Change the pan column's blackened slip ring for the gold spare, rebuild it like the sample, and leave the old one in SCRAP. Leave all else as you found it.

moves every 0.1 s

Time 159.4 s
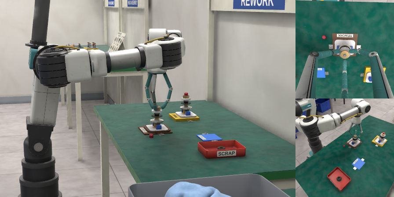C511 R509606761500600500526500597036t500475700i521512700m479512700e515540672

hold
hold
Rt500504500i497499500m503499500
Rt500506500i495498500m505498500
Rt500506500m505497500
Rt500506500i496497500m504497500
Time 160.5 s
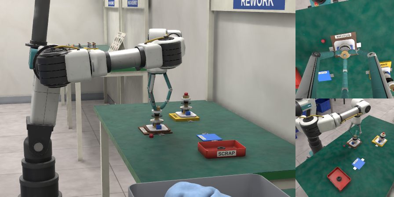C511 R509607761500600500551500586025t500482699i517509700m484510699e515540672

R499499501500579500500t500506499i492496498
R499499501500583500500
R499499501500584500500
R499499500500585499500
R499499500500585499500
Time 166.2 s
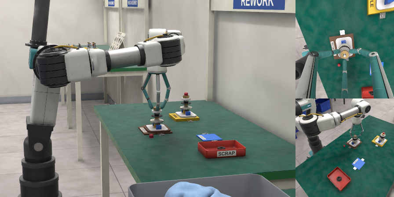C511 R509607761500600500591500458035t500476699i521512699m479512700e515538673

hold
R498498500t500502500i498498500m503498500
Rt500505500i496497500m505497500
hold
R499498501t500504500i496498500m505497500
Rt500501500i499499500m502499500
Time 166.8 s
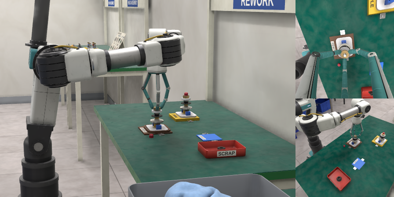C511 R509606761500600500591500458027t500480700i518510700m483510700e515538672

Rt500507498i491495497m510494497
Rt500514495i482490493m518490492
R498499501500503500500t500513496i484491494m517490493
R498499501500520500500
R498500501500539500500
R499501501500555500500i484491494e500497498
R499501500500564500500t500512496i483491494m516489493
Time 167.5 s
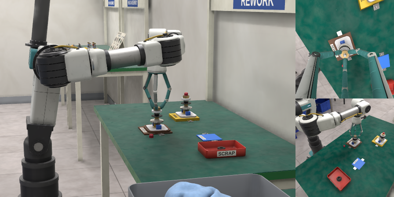C511 R509607761500600500574500433024t500482699i517509699m485510699e514538673

R499501500500567500500
R499502500500568500500t500513496i482491494m517488493
R499502500500568500500i482491493
R499503500500567499500t500515495i479489492m519487492
R499503501500563499500t500516494i478488491m521487491
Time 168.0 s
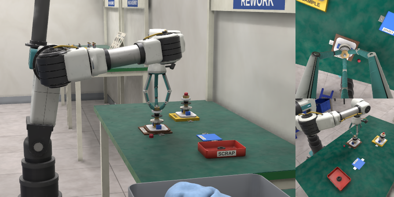C511 R509607761500600500495500400024t500482699i517509699m485509699e514536672

R499502501499558500500i478489492
R499502500499554500500
R499502500500552500500t500516495
R499502500500551500500
R499502500500550500500
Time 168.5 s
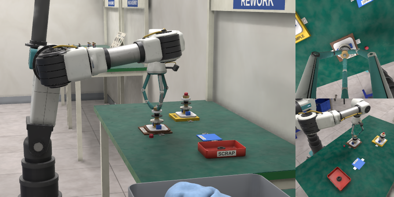C511 R509607761500600500430500429023t500482698i517508699m485510699e514535672

R499502500500543500500
R499502500499535500500i476491491m519484491
R499502499499527500500i475493491m517482491
R499502500500521500500i475496492m517480491
R499501500500517500500i475497492m516478491
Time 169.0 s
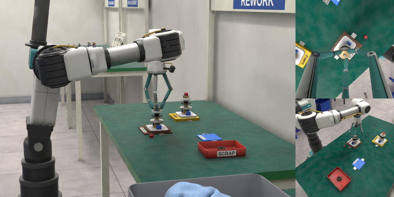C511 R509607761500600500405500468023t500482698i518505698m487512699e514534672

R499501500500514500500
R499501500500512500500i474498492m515478491
R499501500499510500500
R499501500500508500500
R499501500500507500500
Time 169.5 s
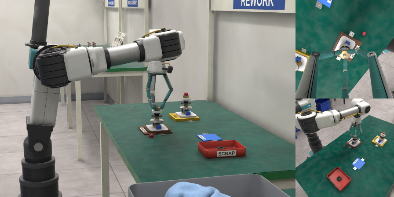C511 R509607761500600500401500483023t500482698i517507698m486511699e514534672

R499501500500506500500i474498492m516478491
R499501500500506500500
R499501500499506500500
R499501500499506500500m515477491
R499501500499506500500
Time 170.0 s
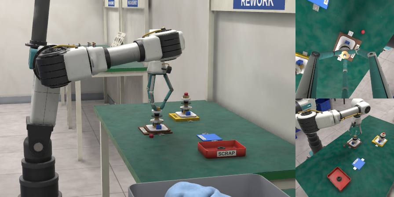C511 R509607761500600500400500490023t500482698i516508698m485510699e514534672

R499501500500506500500
R499501500500506499500
R499501500500506499500
R499501500500506500500
R499501500500506500500
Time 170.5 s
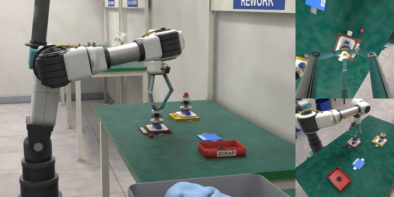C511 R509607761500600500400500498023t500482698i516508698m485509699e514533672

R499501500500506500500
R499501500499505500500
hold
Ri474498492
hold
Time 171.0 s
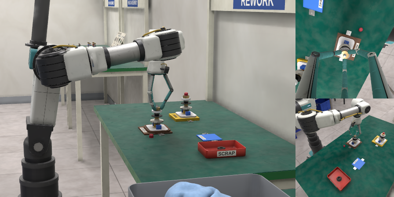C511 R509607761500600500400500503023t500482698i516508698m485509699e514533672

R499501500500501500500
hold
hold
R499498500500492500500t500512497i482495495m514486494
R499496500500485500500t500504499i494499498m505494498
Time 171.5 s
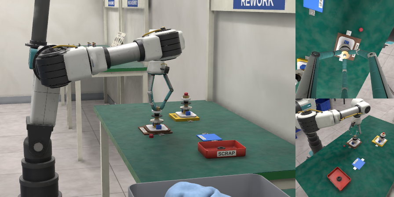C511 R509607761500600500400500500024t500482698i516510699m484509699e514533672

R499496500500485500500t500499500i501500500m499500500
Rt500499500i501500500m499501500
Rt500498500i502500500m499501500
Rt500498500i502501500m499501500
hold
Rt500500499
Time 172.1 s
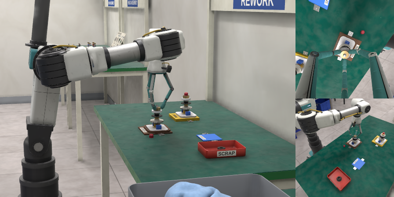C511 R509607761500600500401500489030t500479698i519511699m481510699e514533672

Rt500499500i501501500m498501500
Rt500498501i502501500m498502500
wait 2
R498491499t500501500i498498500m503499499
R497484496t500507498i491494497m510494497
R495481487t500502500i498498500m503498500
R493486477t500499501i502501501m498501501e505489478
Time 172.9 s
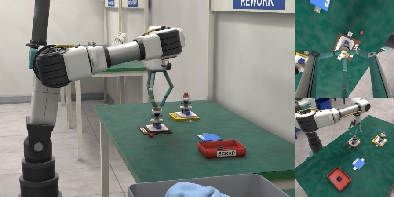C511 R509604761500600500401500489023t500480698i515509698m485509698e514531671

R490498462
R488509451
R486522443
R486532442
R488540452
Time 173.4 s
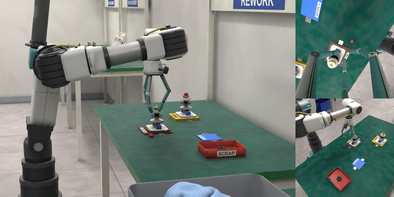C511 R505607742500600501401500489031t500478700i519511699m481511699e518531654

R490544465
R493541480
R496533491
R497520497
hold
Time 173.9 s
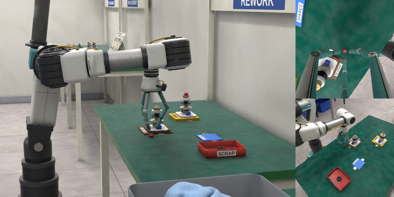C511 R503621733500600500401500489031t500478700i519511699m481511699e520538647

hold
hold
hold
R499508500
R499516500
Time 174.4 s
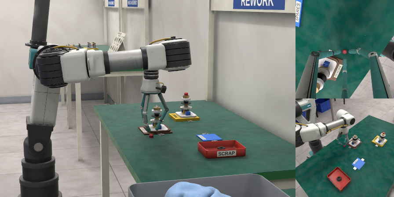C511 R503623733500600500401500489031t500478700i519511699m481511699e521539647

R500521500
R500519501
R499513501
hold
hold
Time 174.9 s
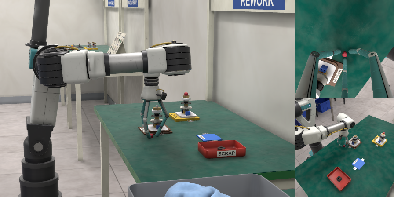C511 R503629733500600500401500489031t500478700i519511699m481511699e521543647

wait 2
R499499500499500499500t500503500i498499500m502499500
Rt500505500i496498500m504498500
R499499501t500505500i496498500
Rt500505500i496498500m504498500
Rt500505500i496498500m504498500
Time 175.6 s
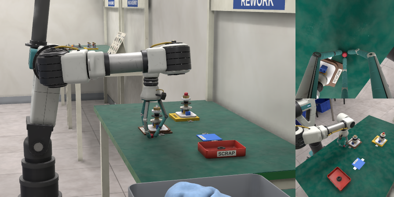C511 R503630733500600499401500489021t500484700i515509699m485509699e521543648

Rt500505500i496498500m504498500
Rt500505500i496498500m504498500
Rt500501500i499500500m500499500
Rt500504498i494497498m505496498
R499498500t500507497i491494496m509494496
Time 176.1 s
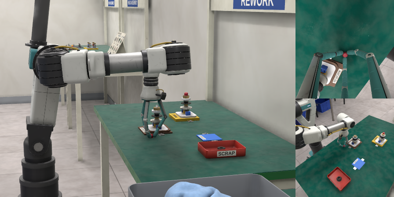C511 R503629733500600499401500489015t500487700i513508700m487507700e521543648

R499490500
R499480501500499500500t500507498m509495497
R500464504500496500500i491495497
R500451509500491500500
R503441520500480500500
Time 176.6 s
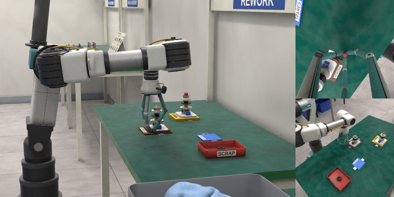C511 R503621734500600500401500486013t500488699i512507699m488507699e520539648

R505438532500467500500
R508443544500453500500
R510451552499444500500
R510459554500442500500
R509467551500445500500
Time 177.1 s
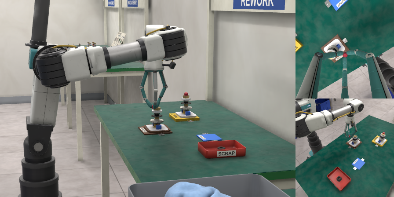C511 R506601749500600499424500435013t500488699i512507699m488507699e517531661

R507479541500454500500
R505492531500464500500
R503505520500477499500
R501512511
R500512505501494499500
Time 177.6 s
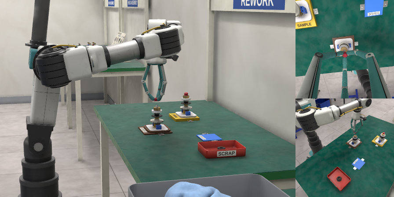C511 R508597761500600499460499408013t500488699i512507699m488507699e513531673

hold
hold
hold
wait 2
R500501501
R500503502500501501500
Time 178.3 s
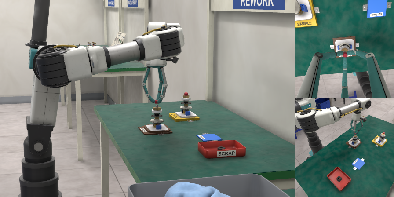C511 R509600761501600500463500407013t500488699i512507699m488507699e514532672

R500506502
R500507502
R499508501500500500500
R499507501
R499506500
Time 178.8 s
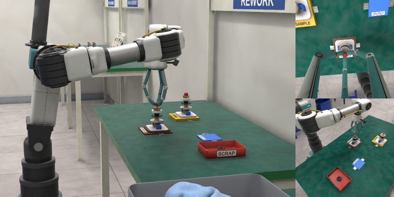C511 R509603762500600500462500407013t500488699i512507699m488507699e514534673

R499503500
hold
Rt500506498i491496497m510495497
hold
hold
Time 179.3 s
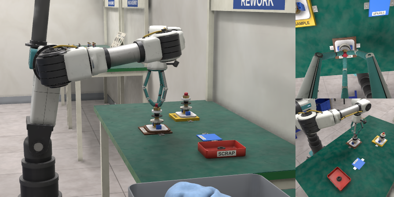C511 R509603762500600500462500407013t500489699i512507699m488507699e514534673

Rt500503499i495498498m505497498
Rt500500501i500499500m500499500
Rt500499500i501500500m499500500
Rt500498500i501501500m499501500
R498496500t500498499i502501500m498501500
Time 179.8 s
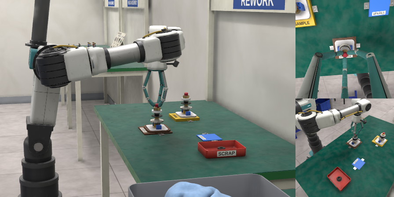C511 R509603762500600500462500407016t500487700i513508699m487508700e514534673

R498494500t500497500i502501500m498502500
R498493500t500495500i504502500m496502500
R498495500t500495500m497501500
Ri502501500
hold
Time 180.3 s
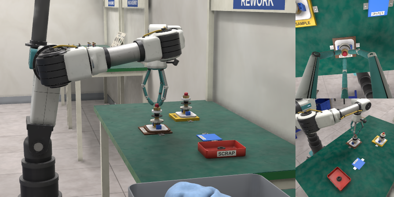C511 R509602761500600500462500407027t500480699i517510699m483510700e514534672

hold
Rt500502500i498499500m503499500
Rt500504500i496497500m505497500
Rt500504500
Rt500504500i496497500m505497500
Rt500504500i496498500m505497500
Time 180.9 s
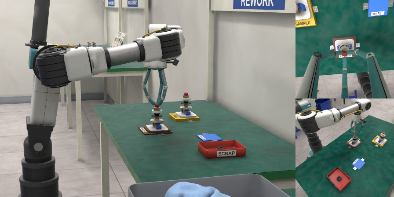C511 R509602761500600500462500407015t500485699i512507699m489506700e514533672

Rt500504500i496498500m505497500
Rt500504500i496498500m501500500
Rt500504500i495498500
Rt500501500i497499499m504498499
Rt500505498i492495497m511493496
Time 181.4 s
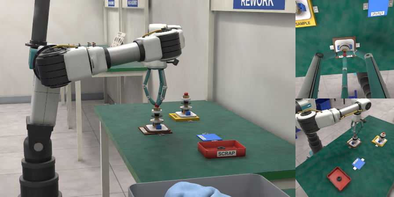C511 R509602761500600500462500407009t500489700i509506700m490506700e514533672

Rt500505497i492495496m512493495
R499503501t500506498m510494496
R499507501t500504499i492496497
R499511501
R499515501
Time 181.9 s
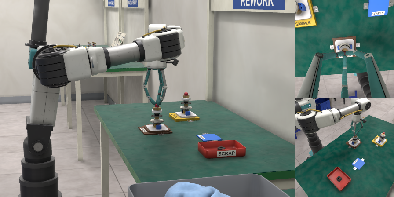C511 R509602761500600500462500407005t500492698i509504699m493504699e514534672

R499517500
R500519500
hold
hold
hold
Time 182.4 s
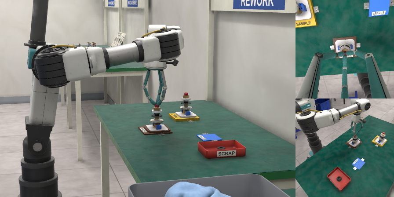C511 R509602762500600501462501407005t500492697i509505699m492504699e514534672

hold
R500513500
R499509500
R499504500
R499500500
R499500500
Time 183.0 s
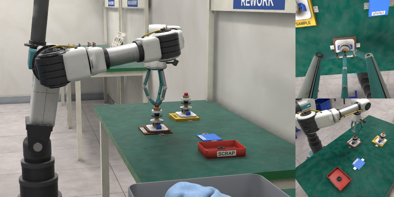C511 R509602761500600501462501407005t500492697i509505699m492504699e514534673

R499500500
hold
hold
Rt500501499i496498498m505498498
R499500500t500500499i501500500m500500499
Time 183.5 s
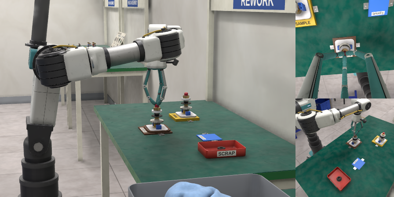C511 R509602761500600500462500407005t500492698i509505699m492504699e514534673

R499495500t500499500m499501500
R499490501t500497501i502501500m498501500
R499485501t500497501i502501500m498501500
R499484501t500493501i505503500m494504500
R499487500t500487501i509506500m489506500
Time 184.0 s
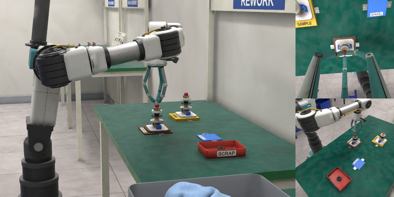C511 R509599761500600500462500407012t500488698i512506699m489506699e514532672

Ri508505500
hold
hold
hold
hold
R499489501t500493500i506503500m495503500
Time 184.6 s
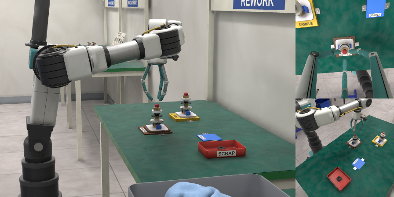C511 R509597761500600500462500407033t500477699i520511699m480511699e513531672

R498478500t500488500i511506500m490506500
R493462497t500484500i515508500m486508500
R486453492t500487500i512507500m488507500
R476451484e497473488
R469456479e498474484
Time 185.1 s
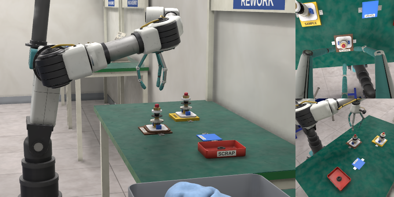C511 R506584759500600500462500407070t500458699i536520699m464520699e512524671

R468465478
R472474481
R481484488
hold
hold
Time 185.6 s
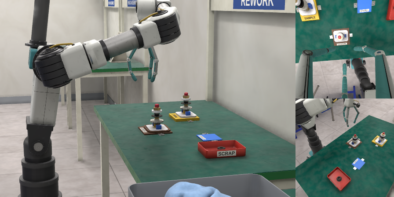C511 R497575752500600500462500407071t500458699i537521699m463521699e512518666

hold
hold
hold
hold
hold
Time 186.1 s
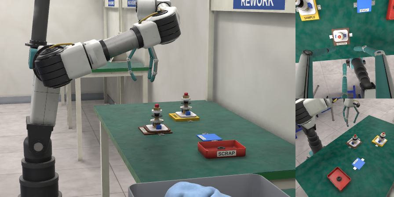C511 R497574752500600500462500407071t500458699i537521699m463521699e512518666

hold
hold
hold
hold
hold
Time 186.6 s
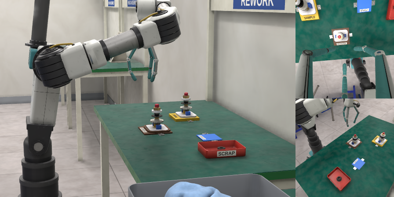C511 R497574752500600500462500407071t500458699i537521699m463521699e512518666

done
